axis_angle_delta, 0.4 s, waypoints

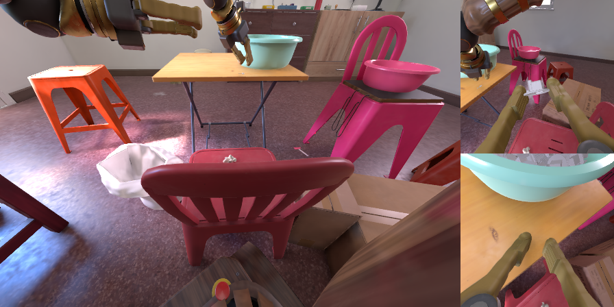R 636 -474 563, 10 -62 -77, -99 -17 1, 20. L 491 -210 662, -27 -96 -9, -92 23 31, 30. Camera 151 -50 663, 61 -46 -65, -59 -81 1

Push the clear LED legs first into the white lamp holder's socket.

right position: 1.0 -0.7 -2.5; rotation: -0.60 -0.78 -0.20 0.4
left position: 0.0 0.0 0.0; rotation: -0.57 0.17 -0.80 0.1; gripper: 0.0
